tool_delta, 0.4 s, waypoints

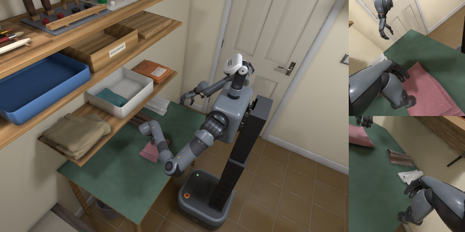R 195 1265 1418, -5 100 1, -100 -5 2, 48, tips 17 14 124, 27 79 125, 6 79 124, -15 79 121. L -58 1267 1000, -4 100 -7, -49 -8 -87, 48, tips 17 -14 124, 26 -79 125, 6 -79 125, -15 -79 121. Base. Camera 1365, 5 71 70, 100 -7 0

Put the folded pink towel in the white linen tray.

R500500500t500500500i500500500m500500500r500500500 L500430513496499503500t500500500i500500500m500500500r500500500
